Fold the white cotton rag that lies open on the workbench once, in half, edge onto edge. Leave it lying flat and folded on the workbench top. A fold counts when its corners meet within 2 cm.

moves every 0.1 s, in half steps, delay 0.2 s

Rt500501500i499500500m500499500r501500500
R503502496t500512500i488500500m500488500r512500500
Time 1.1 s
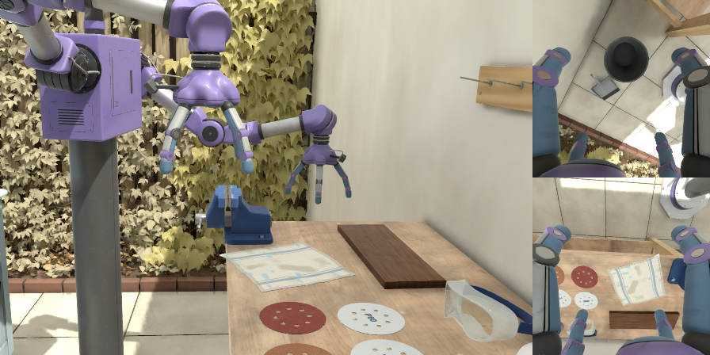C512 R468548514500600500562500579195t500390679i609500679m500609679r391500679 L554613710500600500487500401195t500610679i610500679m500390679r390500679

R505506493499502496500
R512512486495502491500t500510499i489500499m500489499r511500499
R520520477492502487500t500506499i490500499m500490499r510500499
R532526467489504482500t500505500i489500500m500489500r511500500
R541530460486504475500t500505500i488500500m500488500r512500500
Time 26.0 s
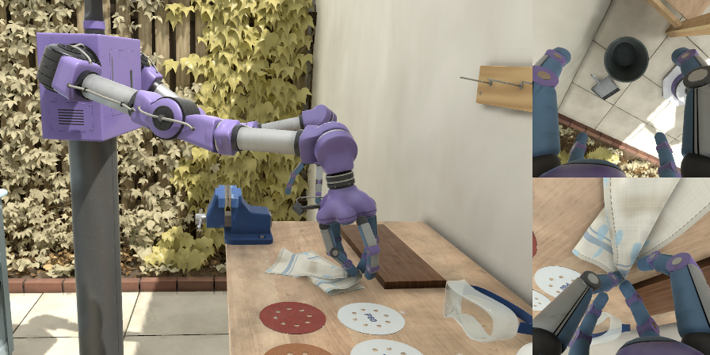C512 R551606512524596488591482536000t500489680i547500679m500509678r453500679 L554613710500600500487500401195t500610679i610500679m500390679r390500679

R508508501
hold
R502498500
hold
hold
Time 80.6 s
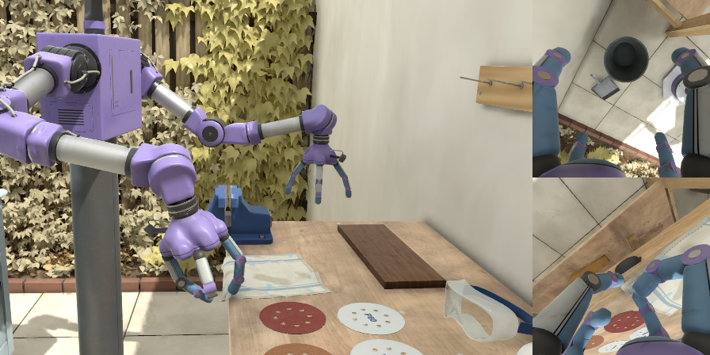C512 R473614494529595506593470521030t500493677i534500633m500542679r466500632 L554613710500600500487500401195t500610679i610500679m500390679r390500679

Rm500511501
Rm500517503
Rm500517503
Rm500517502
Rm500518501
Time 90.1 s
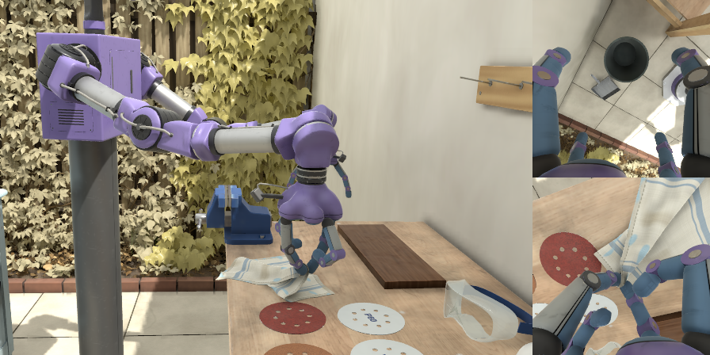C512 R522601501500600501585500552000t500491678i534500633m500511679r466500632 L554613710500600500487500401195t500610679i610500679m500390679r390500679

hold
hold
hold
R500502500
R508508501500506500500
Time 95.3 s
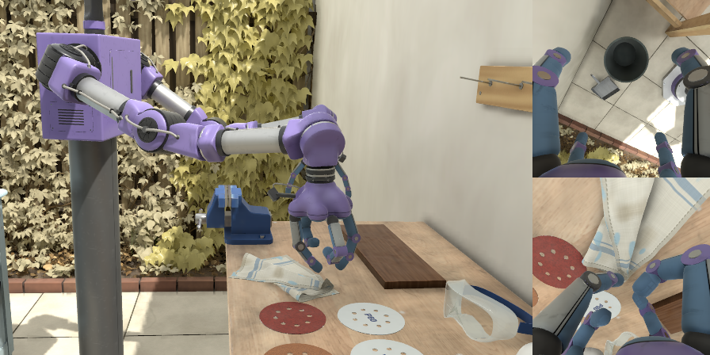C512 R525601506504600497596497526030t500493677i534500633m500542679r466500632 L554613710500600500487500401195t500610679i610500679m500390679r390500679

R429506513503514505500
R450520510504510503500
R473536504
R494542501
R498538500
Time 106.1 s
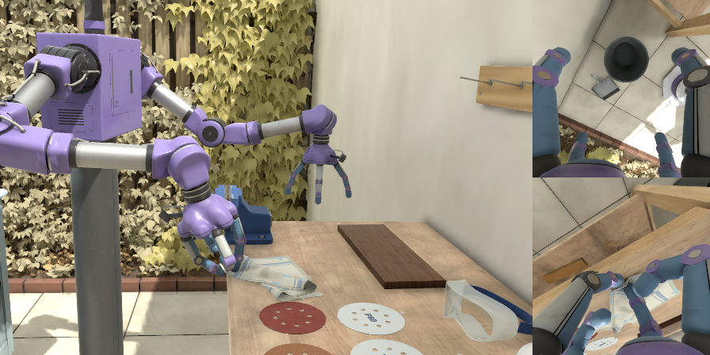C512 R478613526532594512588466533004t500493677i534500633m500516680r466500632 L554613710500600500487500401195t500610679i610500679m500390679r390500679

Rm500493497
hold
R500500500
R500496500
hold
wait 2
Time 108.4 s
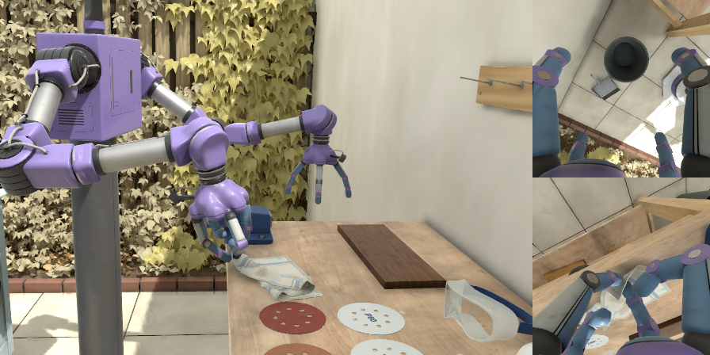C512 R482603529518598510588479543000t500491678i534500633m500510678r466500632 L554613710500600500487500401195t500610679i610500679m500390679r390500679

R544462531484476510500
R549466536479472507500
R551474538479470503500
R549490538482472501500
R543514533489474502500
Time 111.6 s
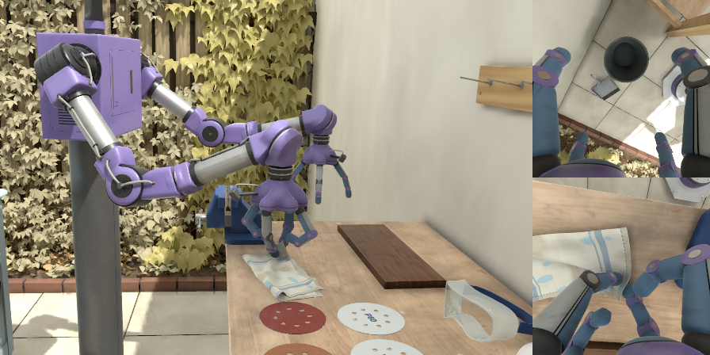C512 R509611551500600500555500583001t500491678i534500633m500512678r466500632 L554613710500600500487500401195t500610679i610500679m500390679r390500679

Rm500507500
Rm500507500
Rm500507500
Rm500507500
Rm500507500
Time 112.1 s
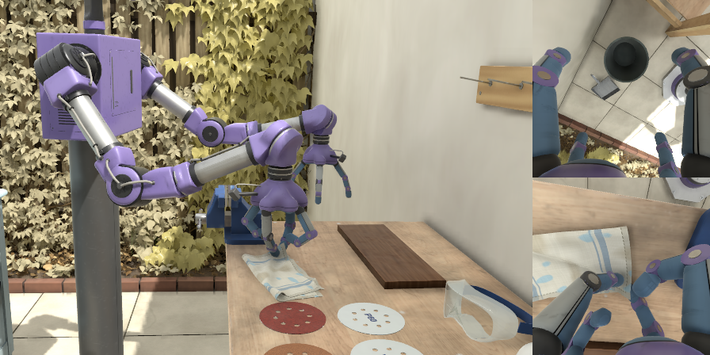C512 R509610551500600500555500583010t500493677i534500633m500523678r466500632 L554613710500600500487500401195t500610679i610500679m500390679r390500679

Rm500507499
Rm500508499
Rm500509500
Rm500511501
Rm500512502
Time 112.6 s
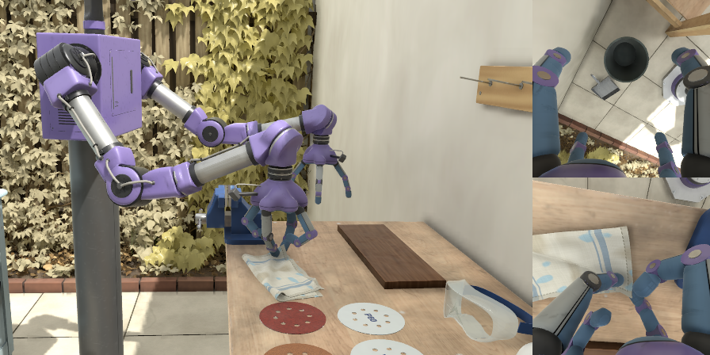C512 R509610551500600500555500583021t500493677i534500633m500533677r466500632 L554613710500600500487500401195t500610679i610500679m500390679r390500679

Rm500509501
hold
hold
hold
hold
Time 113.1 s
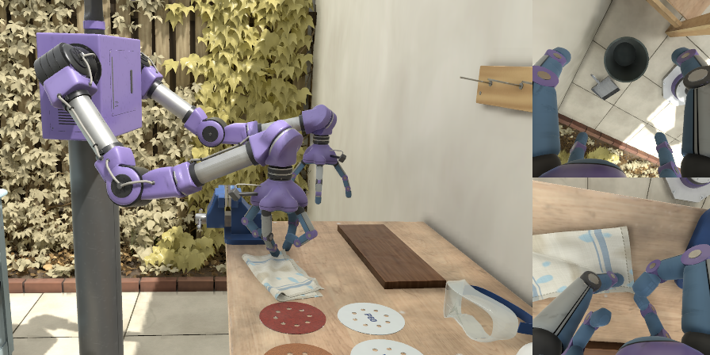C512 R509610551500600500555500583034t500493677i534500633m500546678r466500632 L554613710500600500487500401195t500610679i610500679m500390679r390500679

R505498507
R508494513
R508480513
R505468507500502500500
R503462494500512498500
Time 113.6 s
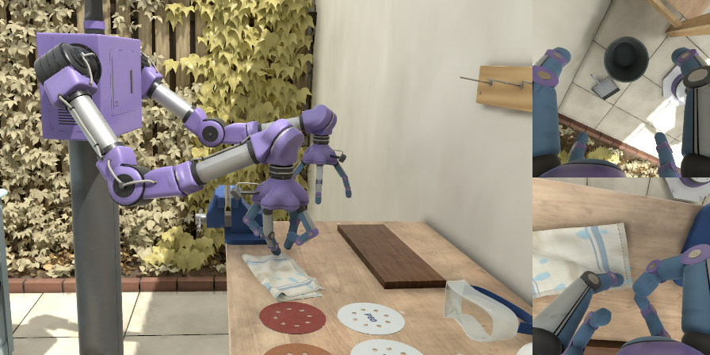C512 R510609553500600500555500583035t500493677i534500633m500547678r466500632 L554613710500600500487500401195t500610679i610500679m500390679r390500679

R501466482501524496500
R499472467500540498500
R500478460500552500500
R500484462500548500500
R500490472500534500500
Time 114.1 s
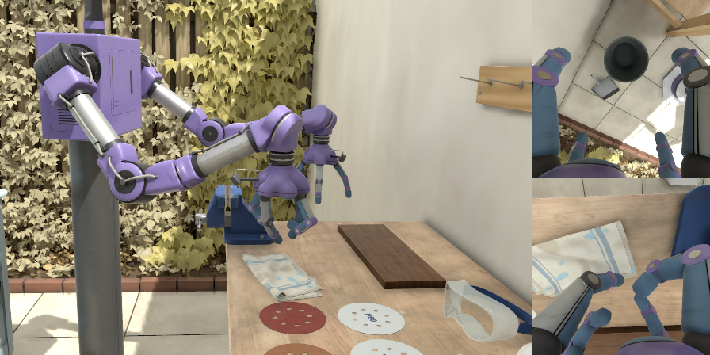C512 R510601547502600499576499566035t500493677i534500633m500547678r466500632 L554613710500600500487500401195t500610679i610500679m500390679r390500679

R500496486500518500500
R501498496
hold
hold
hold
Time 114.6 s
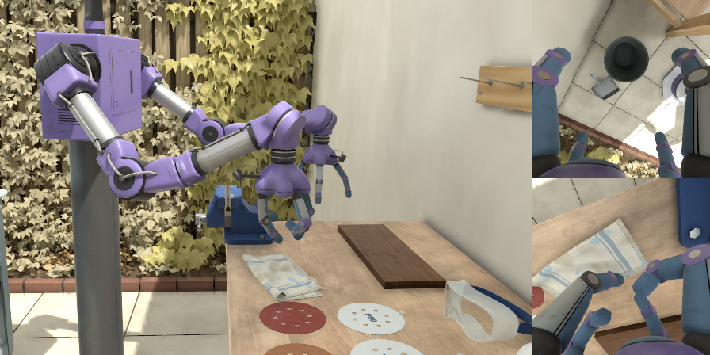C512 R510599544502600499585499552035t500493677i534500633m500547678r466500632 L554613710500600500487500401195t500610679i610500679m500390679r390500679

R487510506500512500500
R472522512500528500500
R461530514500538500500
R459534514502540500500
R473536506502528502500
R489534494503514505500
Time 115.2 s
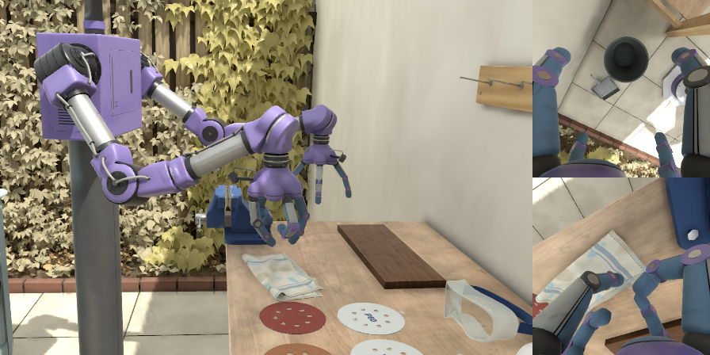C512 R505604546502600499594499534035t500493677i534500633m500547678r466500632 L554613710500600500487500401195t500610679i610500679m500390679r390500679

R503526482
R507516471
R510506463
R511502457
R511500455
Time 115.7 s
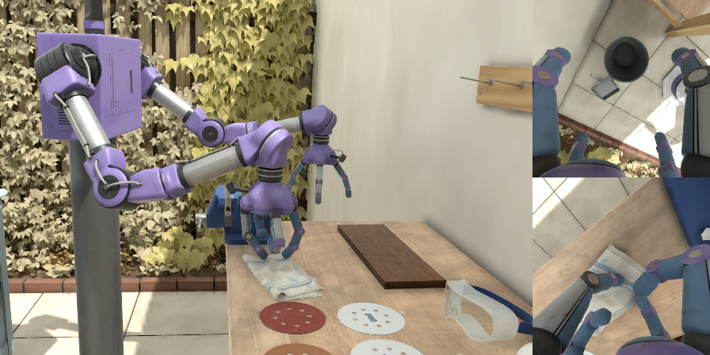C512 R503610542499600500597500525035t500493677i534500633m500547678r466500632 L554613710500600500487500401195t500610679i610500679m500390679r390500679

R513500457
R513500457
R511500457
R511500457
R513498457
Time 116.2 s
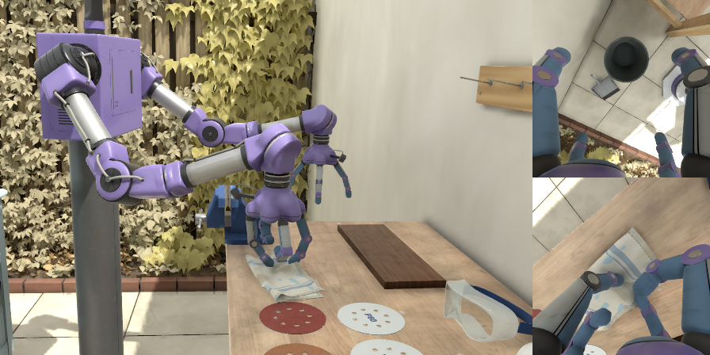C512 R506611531499600501597501525035t500493677i534500633m500547678r466500632 L554613710500600500487500401195t500610679i610500679m500390679r390500679

R513498457
R511500457
R510500461
R510500465
R509500467
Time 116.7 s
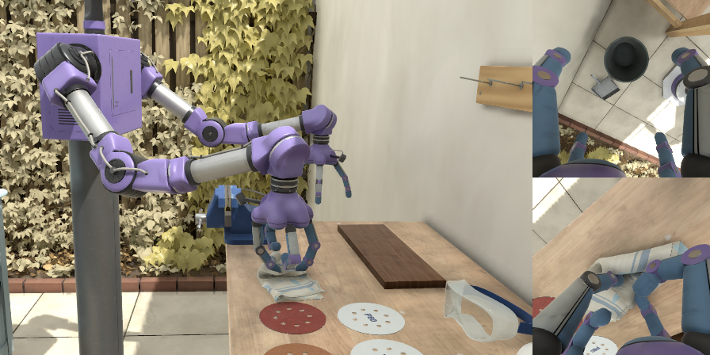C512 R510611520499600501597501525035t500493677i534500633m500547678r466500632 L554613710500600500487500401195t500610679i610500679m500390679r390500679

R510500465
R510498465
R510500465
R510500465
R510500465
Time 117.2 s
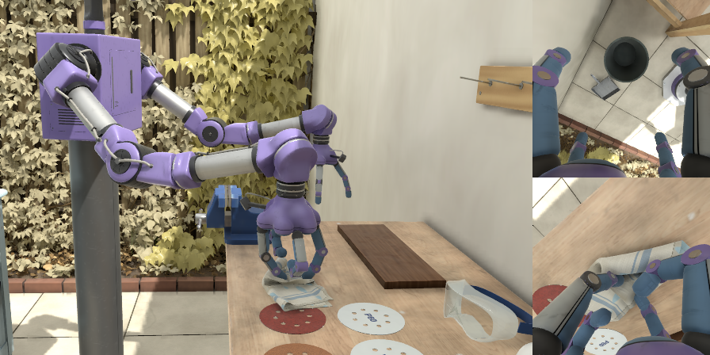C512 R512610511499600501597500525035t500493677i534500633m500547678r466500632 L554613710500600500487500401195t500610679i610500679m500390679r390500679

R510500465
R509498467
R509494467
R509488469
R508470475
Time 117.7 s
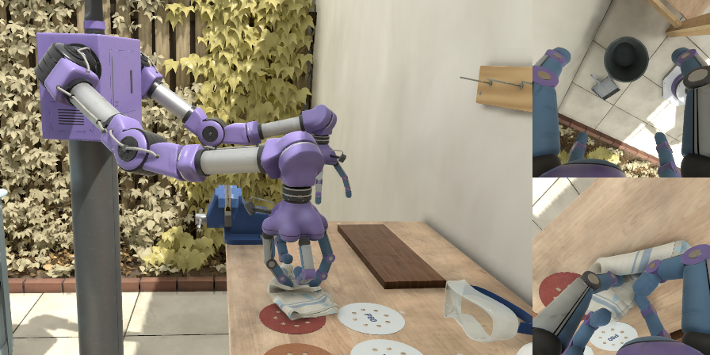C512 R515610502499600501597500525035t500493677i534500633m500547678r466500632 L554613710500600500487500401195t500610679i610500679m500390679r390500679

R507452483
R504450488
R501462492
R501480496
R500492498
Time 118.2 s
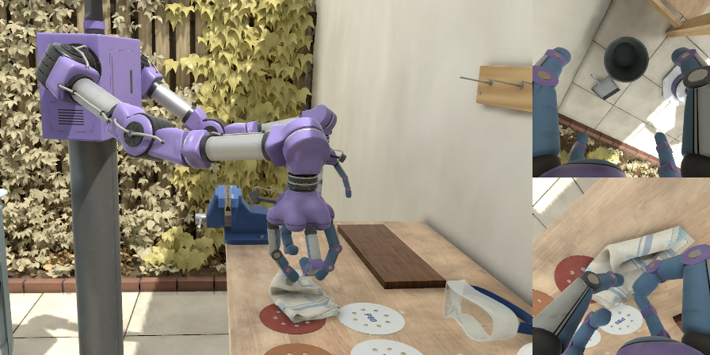C512 R517600496500600500597500525035t500493677i534500633m500547678r466500632 L554613710500600500487500401195t500610679i610500679m500390679r390500679

hold
hold
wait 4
R500500502
R504498513
R510496526
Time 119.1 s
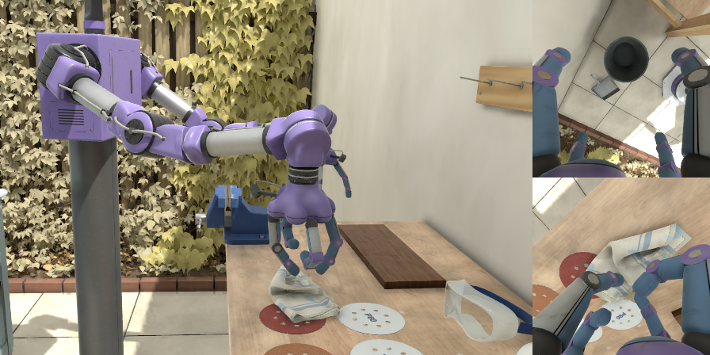C512 R517599496500600500597500525035t500493677i534500633m500547678r466500632 L554613710500600500487500401195t500610679i610500679m500390679r390500679

R519494544
R523492558
R525492563
R524492556
R519494546
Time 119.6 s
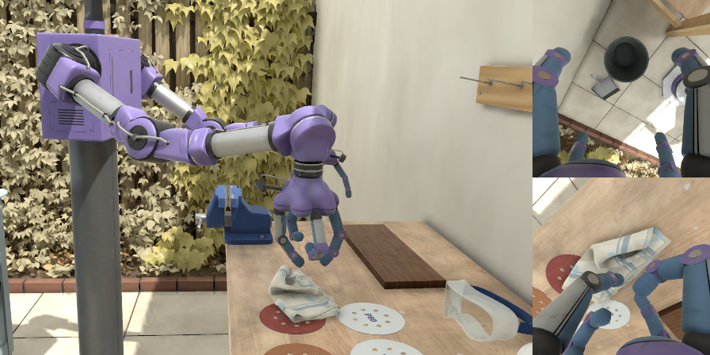C512 R521598508500600500597500525035t500493677i534500633m500547678r466500632 L554613710500600500487500401195t500610679i610500679m500390679r390500679

R511496530
R506498515
hold
hold
hold
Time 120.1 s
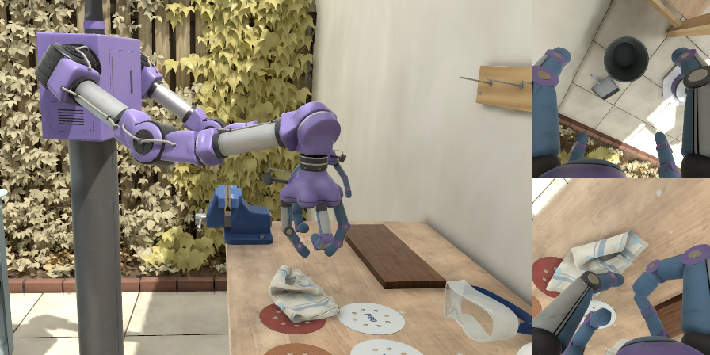C512 R524597515500600500597500525035t500493677i534500633m500547678r466500632 L554613710500600500487500401195t500610679i610500679m500390679r390500679

Rm500515502
Rm500517503
Rm500517502
Rm500516501
Rm500514499
Rm500513499
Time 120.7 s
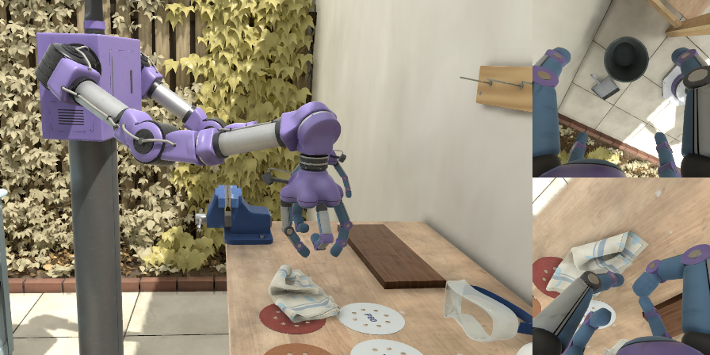C512 R524597515500600500597500525052t500493677i534500633m500564681r466500632 L554613710500600500487500401195t500610679i610500679m500390679r390500679

Rm500512498
Rm500510498
hold
hold
R480504497500504500500m500501500
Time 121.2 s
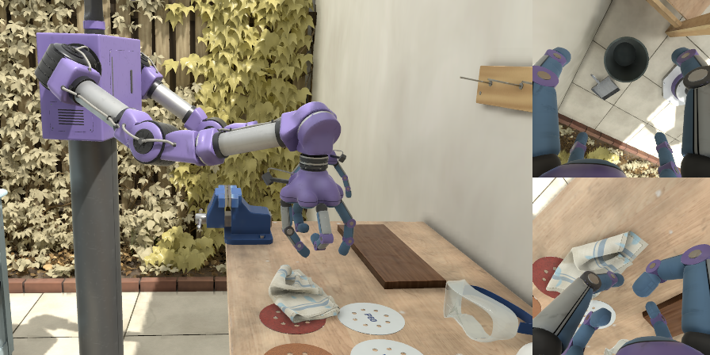C512 R524597515500600500597500525071t500493677i534500633m500583679r466500632 L554613710500600500487500401195t500610679i610500679m500390679r390500679

R461510492500508500500
R445516487500512500500
R439516486500514500500
R433516485500516500500
R431518485502516500500
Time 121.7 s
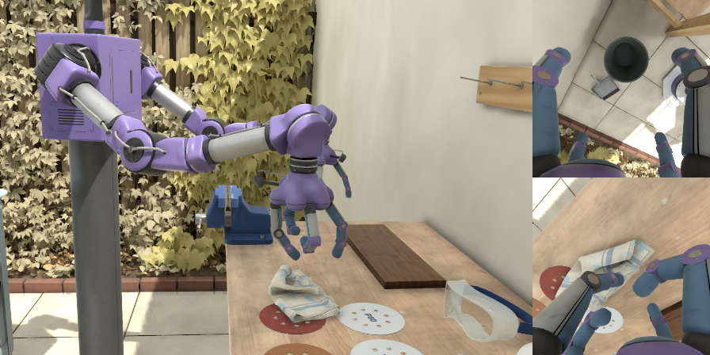C512 R514599513500600499599500517073t500493677i534500633m500585679r466500632 L554613710500600500487500401195t500610679i610500679m500390679r390500679

R435518486502514500500
R441518489502512500500
R459522491502508500500
R478528497502504502500
R490530500
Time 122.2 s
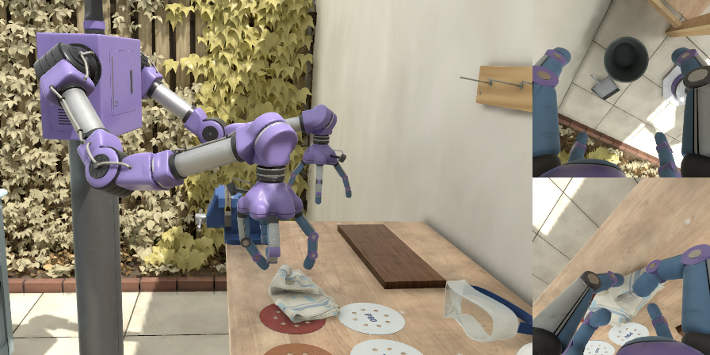C512 R499603509501600499600499506073t500493677i534500633m500585679r466500632 L554613710500600500487500401195t500610679i610500679m500390679r390500679

R489526502
R483516503
R481506507
R478500509
R477500506
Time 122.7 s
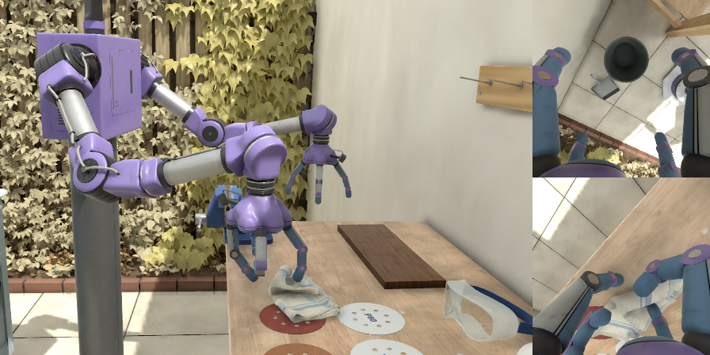C512 R495609510500600500600500505073t500493677i534500633m500585679r466500632 L554613709500600500487500401195t500610679i610500679m500390679r390500679

R477500504
R477498506
R479498507
R477498504
R479498507
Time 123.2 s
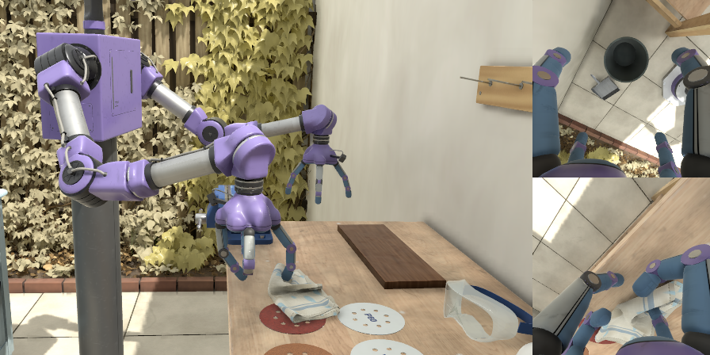C512 R489609511500600499600500505073t500493677i534500633m500585679r466500632 L554613710500600500487500401195t500610679i610500679m500390679r390500679

R479498505
R487500504
hold
hold
hold
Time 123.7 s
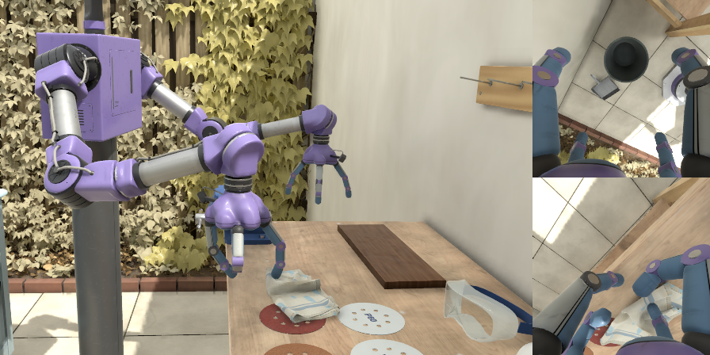C512 R485609513500600500600500505073t500493677i534500633m500585679r466500632 L554613710500600500487500401195t500610679i610500679m500390679r390500679

R500482498
R502464498
R508454499
R520456501
R548470502500498500500
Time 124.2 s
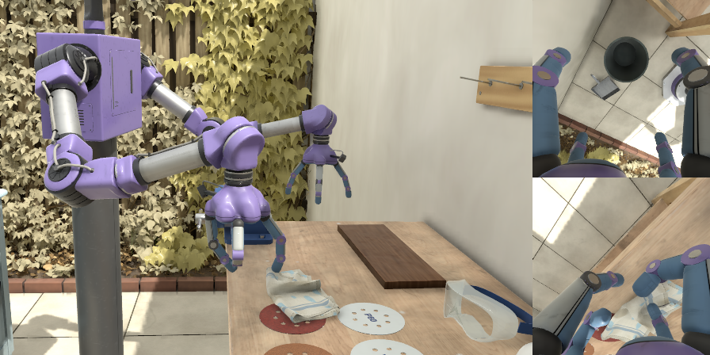C512 R485603512500600500600500505073t500493677i534500633m500585679r466500632 L554613710500600500487500401195t500610679i610500679m500390679r390500679

R575488502500494500500
R590500506500492500500
R592502504498492500500
R590502504498494500500
R587500503498494500500
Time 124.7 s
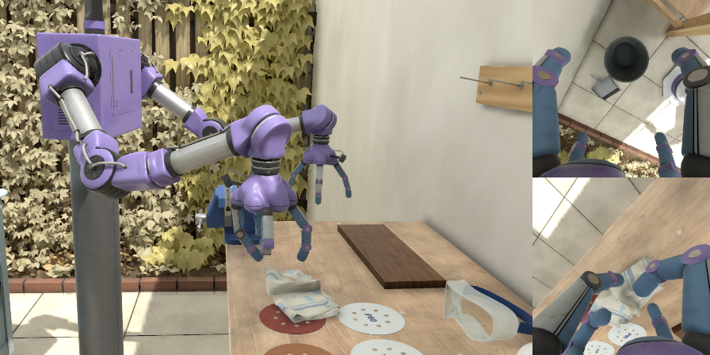C512 R503599513499600501600500510073t500493677i534500633m500585679r466500632 L554613710500600500487500401195t500610679i610500679m500390679r390500679

R568500505498494498500
R546500503496496497500
R522502499
hold
hold
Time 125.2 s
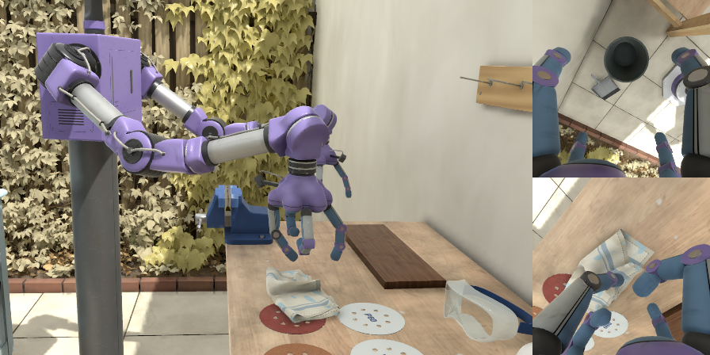C512 R518599514499600500599501513073t500493677i534500633m500585679r466500632 L554613710500600500487500401195t500610679i610500679m500390679r390500679

hold
Rm500483500
Rm500485501
R500500500m500487501
Rm500489502
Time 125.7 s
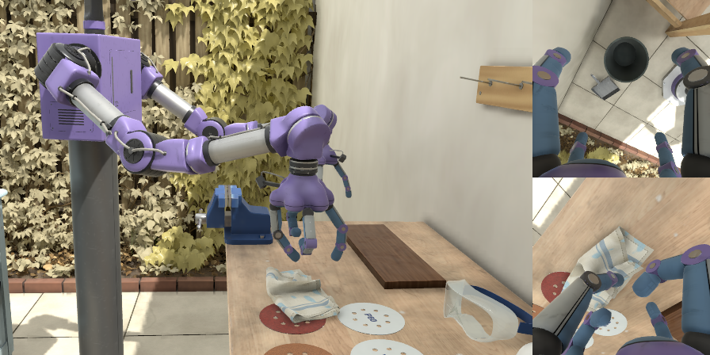C512 R519599514500600500599500513060t500493677i534500633m500572680r466500632 L554613710500600500487500401195t500610679i610500679m500390679r390500679

Rm500489501
Rm500488501
Rm500488500
Rm500488500
Rm500488499
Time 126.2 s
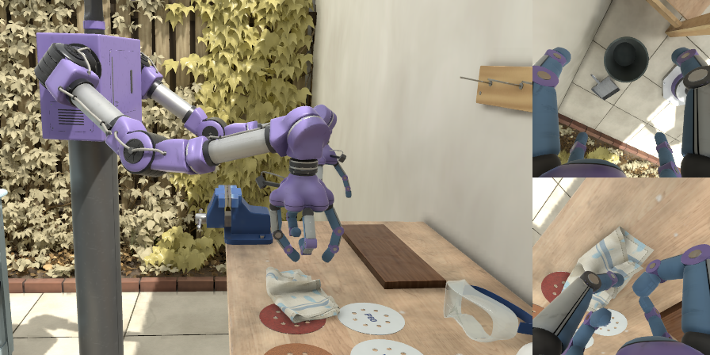C512 R519599514500600500599500513045t500493677i534500633m500557681r466500632 L554613710500600500487500401195t500610679i610500679m500390679r390500679

Rm500488499
Rm500488499
Rm500488498
Rm500492499
R496508501500500498500
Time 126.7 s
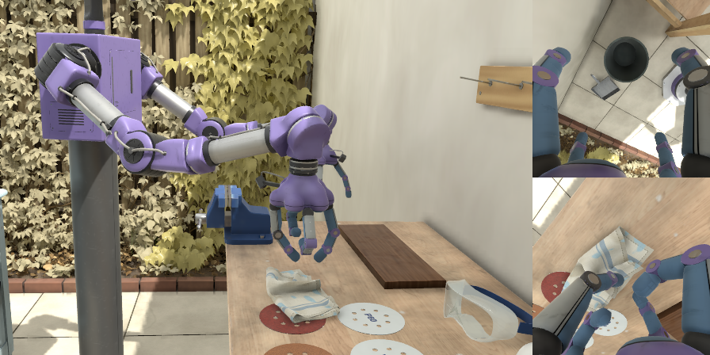C512 R519599514500600500599500513027t500493677i534500633m500539680r466500632 L554613710500600500487500401195t500610679i610500679m500390679r390500679

R489520504501500494500
R485530506502500490500
R483534505502500488500
R487534504502500490500
R491530503
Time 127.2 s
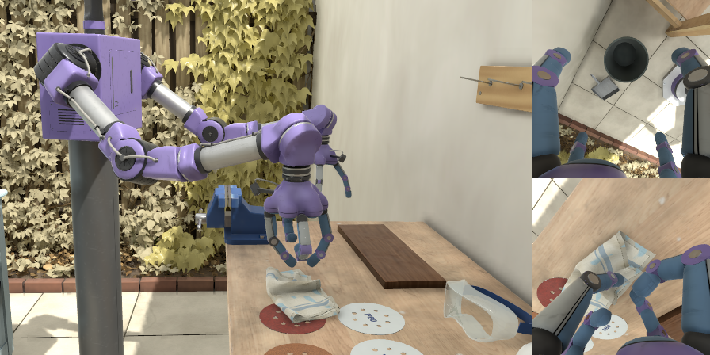C512 R516604515506600500599494513023t500493677i534500633m500535679r466500632 L554613710500600500487500401195t500610679i610500679m500390679r390500679

R498526502
R500524500
R500518500
hold
hold
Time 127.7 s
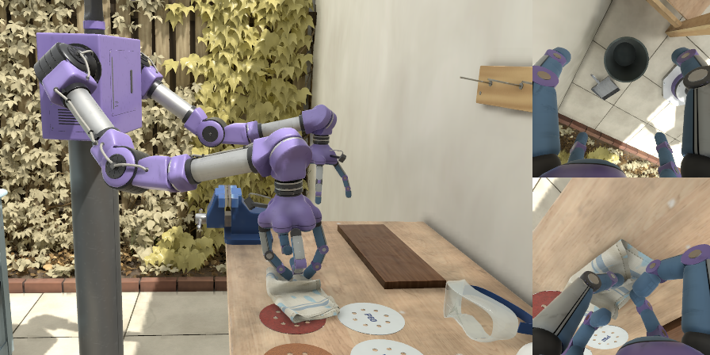C512 R515611516508600501599492513022t500493677i534500633m500535679r466500632 L554613710500600500487500401195t500610679i610500679m500390679r390500679

hold
R501500506499500508500
R502502511498500516500
R502500511498500514500
hold
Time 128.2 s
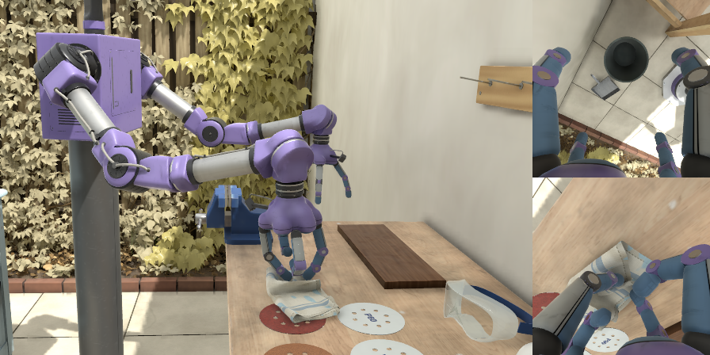C512 R515611517503600500599497513022t500493677i534500633m500535679r466500632 L554613710500600500487500401195t500610679i610500679m500390679r390500679

hold
R500502500
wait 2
Rm500493501
hold
Rm500493501
Rm500493499
